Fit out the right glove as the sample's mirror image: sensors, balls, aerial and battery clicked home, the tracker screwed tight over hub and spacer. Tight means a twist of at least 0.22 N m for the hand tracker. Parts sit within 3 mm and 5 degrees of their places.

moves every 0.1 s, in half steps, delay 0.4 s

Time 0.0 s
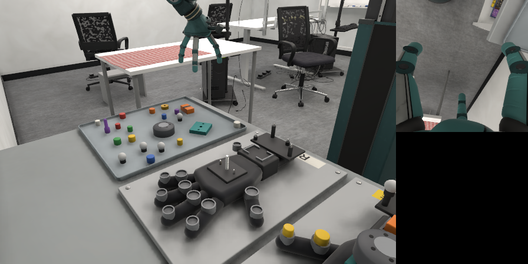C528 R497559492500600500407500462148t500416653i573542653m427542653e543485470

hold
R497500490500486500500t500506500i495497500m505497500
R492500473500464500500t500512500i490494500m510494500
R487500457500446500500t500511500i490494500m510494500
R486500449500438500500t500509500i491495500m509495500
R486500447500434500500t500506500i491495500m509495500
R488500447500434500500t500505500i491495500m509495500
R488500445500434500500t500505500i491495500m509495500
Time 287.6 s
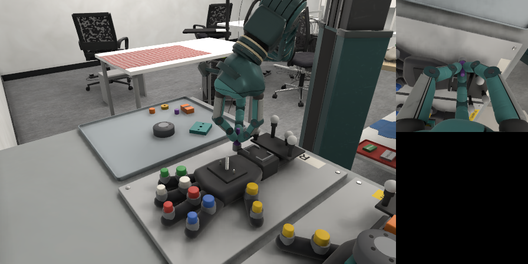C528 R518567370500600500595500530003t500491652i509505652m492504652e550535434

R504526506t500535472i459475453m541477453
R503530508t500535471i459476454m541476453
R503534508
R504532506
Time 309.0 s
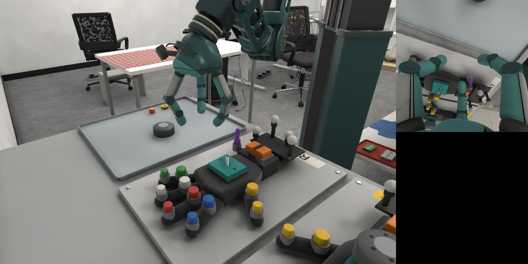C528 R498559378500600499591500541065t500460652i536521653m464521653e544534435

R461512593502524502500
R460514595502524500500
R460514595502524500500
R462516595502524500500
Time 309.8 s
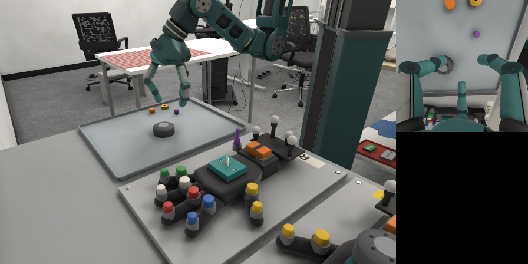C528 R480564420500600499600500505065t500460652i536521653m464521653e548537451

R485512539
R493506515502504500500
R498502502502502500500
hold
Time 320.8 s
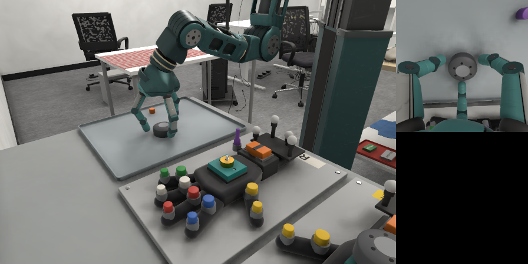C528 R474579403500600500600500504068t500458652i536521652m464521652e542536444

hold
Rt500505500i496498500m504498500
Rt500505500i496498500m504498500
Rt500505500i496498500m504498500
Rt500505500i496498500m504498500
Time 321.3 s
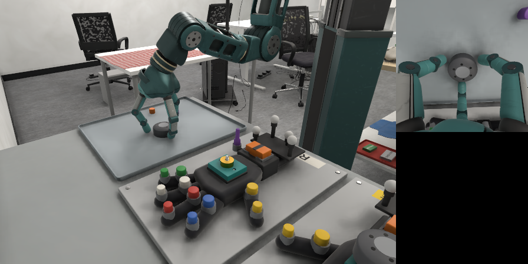C528 R474579403500600500600500504064t500460652i535520652m465520652e542536444

Rt500499500i501500500m504498500
Rt500501500i499499500m501500500
Rt500508497i491495497m508495497
Rt500515495i482490493m515491494
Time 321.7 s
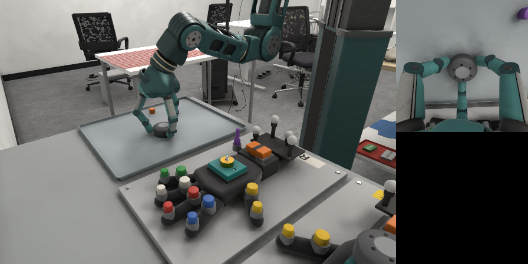C528 R474579403500600500600500504054t500466653i531518653m470518652e542536444

Rt500518494i478487491m520488491
hold
R504486496500496500500
R509458487500492500500
R521442468500484500500
R535442443500474500500
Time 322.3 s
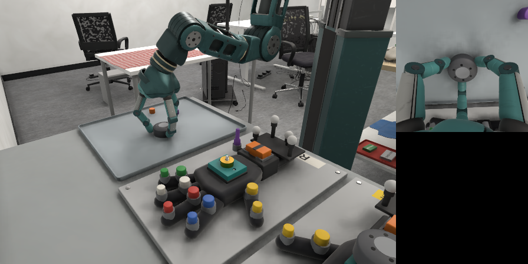C528 R474579403500600500600500504050t500468652i530517652m471516652e542536444

R546450429500468500500
R548456424500466500500
R548464426500466500500
R546468427500466498500
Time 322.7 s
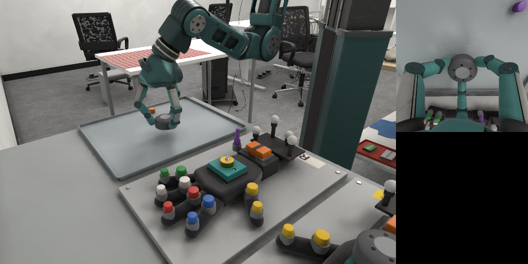C528 R478570398500600500599500513050t500468652i530517652m471516652e541535442

R546470427500466498500
R544472427498464500500
R546474425498464500500
R548476424500466498500
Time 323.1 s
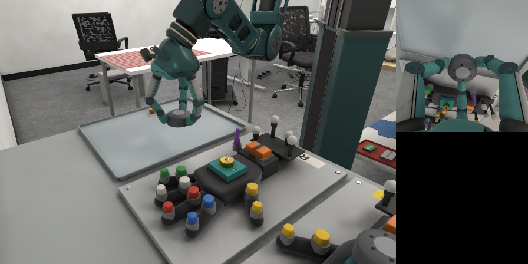C528 R487562384499600500594501535050t500468652i530517652m471516652e541534436

R550478422500466498500
R552484420498468500500
R546492427498472500500
R537502443498480500500
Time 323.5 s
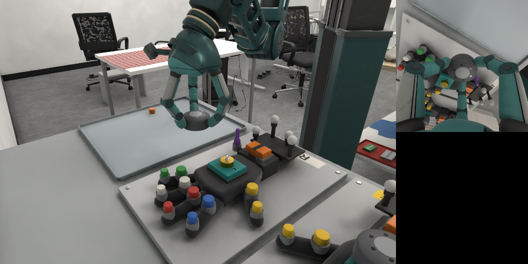C528 R498556366499600500579500561050t500468652i530517652m471516652e540531428

R523506464498488500500
hold
hold
hold
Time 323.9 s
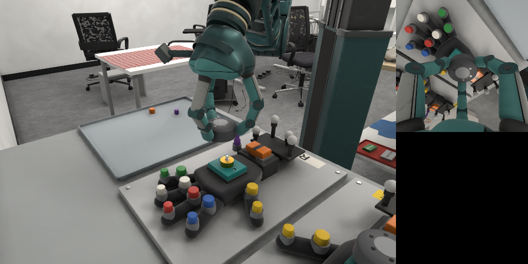C528 R508553349500600500564500577050t500468652i530517652m471516652e541527418

hold
R500518500
R500534498
R500534500
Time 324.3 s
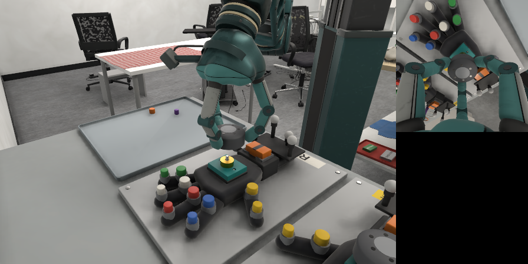C528 R510554346500600500561500579050t500468652i530517652m471516652e542526416

R500524500
R500518500
R500512500
R500510500
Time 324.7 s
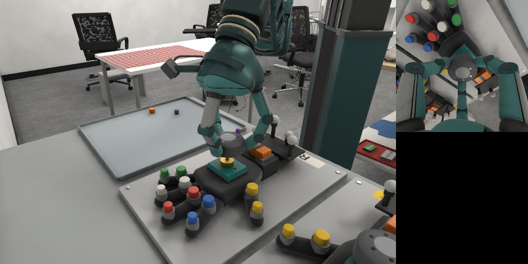C528 R510558346500600500561500579050t500468652i530517652m471516652e542527417

R500510500
hold
hold
R500506500502544498500
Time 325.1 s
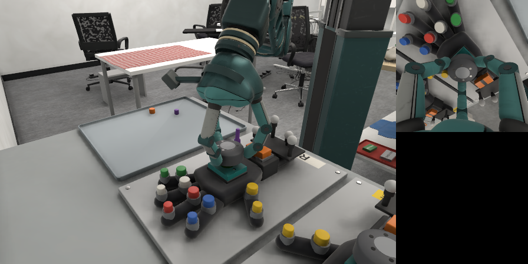C528 R510562346500600500561500579050t500468652i530517652m471516652e543528418

R500506500502588498500
R502506500500604500500
R502506500500606500500
R502506498502608500500
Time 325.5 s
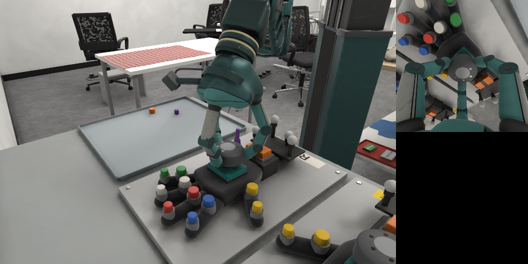C528 R510562346500600499561501579050t500468652i530517652m471516652e543528418

R502504498502602500500
R502500498500564500500
R502494498
hold
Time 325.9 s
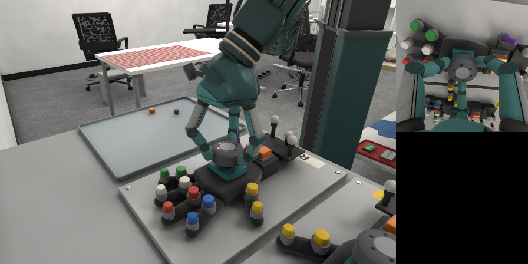C528 R510562346500600499599500511050t500468652i530517652m472516652e544524411

hold
R502498498500500500500t500513496i485491495m515492495
R502502500t500504499i495497499m505497499
Rt500499500i501500500m499500500
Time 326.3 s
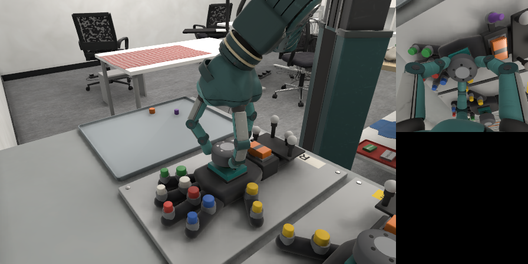C528 R510562346500600500596500473050t500468652i530517652m472516652e543520404

R502502500500494500500t500499500
R502502500500458500500t500499500i501501500m499501500
R502502500500420498500t500498500i502501500m498501500
R500500500500400500500t500494500i505503500m495503500
R500500500500396500500t500488499i510506500m490506500
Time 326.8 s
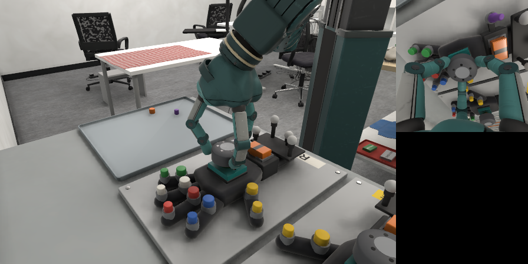C528 R510562346500600500596500473052t500466652i531518652m471517652e543519404

R500500502500398500500i508504500
R500500500498404500500t500494500
R503500488498440500500
R512500477500478500500
